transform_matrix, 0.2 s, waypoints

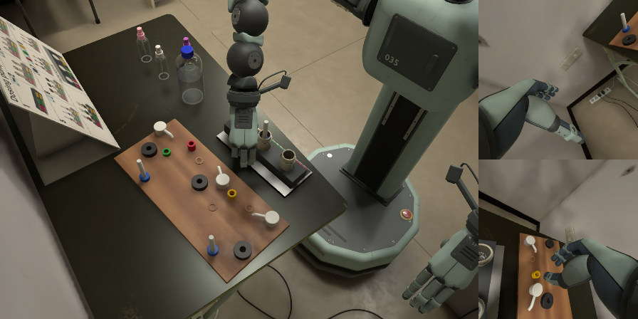R 501 -116 150, 0 -1 -100, 71 71 -1, 22, tips 13 22 105, 19 57 105, 5 57 105, -8 34 55. L 487 282 215, 0 0 -100, -100 0 0, 81, tips 13 10 103, 18 -89 104, 3 -89 105, -11 -90 102. Base. Camera 845 209 827, -39 -40 -83, -73 69 1
right matrix: -0.705 0.709 0.003 0.501 0.709 0.705 -0.013 -0.116 -0.011 -0.007 -1.000 0.150; gripper: 0.022; thumb: 0.013 0.022 0.105; index: 0.019 0.057 0.105; middle: 0.005 0.057 0.105; ring: -0.008 0.034 0.055
left matrix: 0.000 -1.000 -0.002 0.487 -1.000 0.000 0.000 0.282 0.000 0.002 -1.000 0.215; gripper: 0.081; thumb: 0.013 0.010 0.103; index: 0.018 -0.089 0.104; middle: 0.003 -0.089 0.105; ring: -0.011 -0.090 0.102
base: 0.000 0.000 0.000

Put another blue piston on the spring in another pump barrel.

right matrix: -0.705 0.709 0.005 0.552 0.709 0.705 -0.008 -0.095 -0.009 -0.003 -1.000 0.145; index: 0.020 0.057 0.105; ring: -0.008 0.034 0.056
left matrix: 0.000 -1.000 0.000 0.487 -1.000 0.000 0.000 0.281 0.000 0.000 -1.000 0.215
